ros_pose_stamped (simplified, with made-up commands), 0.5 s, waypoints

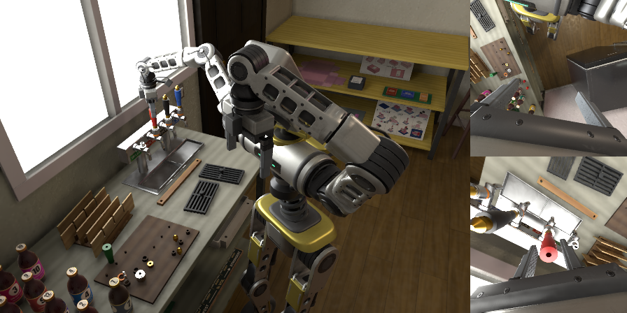R 155 -725 316, 1 0 -100, 28 96 0, 44. L 280 136 643, 0 0 -100, 0 100 0, 110. Base. Camera 665 661 1124, -45 -67 -59, -82 57 -1
right_pose: {position: {x: 0.1555, y: -0.7247, z: 0.3158}, orientation: {x: 0.142, y: 0.990, z: 0.000, w: 0.003}}
right_gripper: {position: 0.0439}
left_pose: {position: {x: 0.2801, y: 0.1361, z: 0.6428}, orientation: {x: 0.000, y: -1.000, z: 0.000, w: 0.000}}
left_gripper: {position: 0.1100}
base: {forward: 0.0000, left: 0.0000, turn_left: 0.000}

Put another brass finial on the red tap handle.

right_pose: {position: {x: 0.1593, y: -0.7151, z: 0.3737}, orientation: {x: 0.128, y: 0.992, z: 0.000, w: 0.003}}
left_pose: {position: {x: 0.2801, y: 0.1359, z: 0.6428}, orientation: {x: 0.000, y: -1.000, z: 0.000, w: 0.000}}
